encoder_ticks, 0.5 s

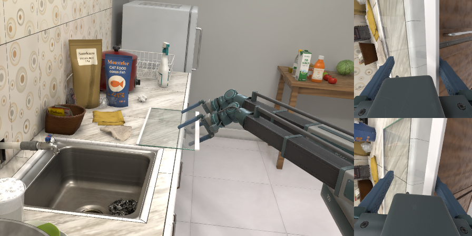R joints 54 146 153 43 -53 25, 648 -781 810, 80 -17 -58, -59 0 -81, 80. L joints -60 217 205 -47 -57 -20, 652 -582 811, 80 -16 -58, -59 -1 -81, 80. Torso joints 461. Camera 650 937 1453, 3 -94 -35, -99 -6 9
2667,146,153,2543,1446,2335,80,1365,217,205,1516,1396,1823,80,461

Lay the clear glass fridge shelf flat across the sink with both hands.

2693,136,143,2771,1486,2208,40,1341,209,197,1300,1424,1926,40,461
